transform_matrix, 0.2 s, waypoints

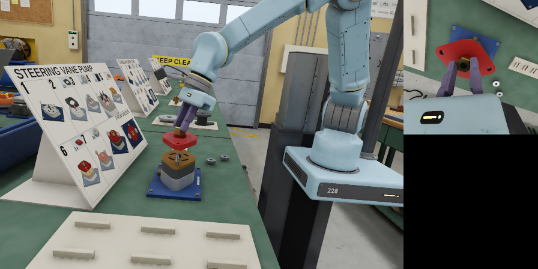R 275 -516 153, 21 -35 -91, -87 -50 0, 26. Camera 906 -478 312, -96 3 -28, 0 100 9
matrix: 0.453 -0.867 0.206 0.275 -0.792 -0.498 -0.354 -0.516 0.410 -0.003 -0.912 0.153; gripper: 0.026

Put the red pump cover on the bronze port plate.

matrix: 0.453 -0.867 0.206 0.273 -0.792 -0.498 -0.354 -0.516 0.410 -0.003 -0.912 0.150; gripper: 0.000
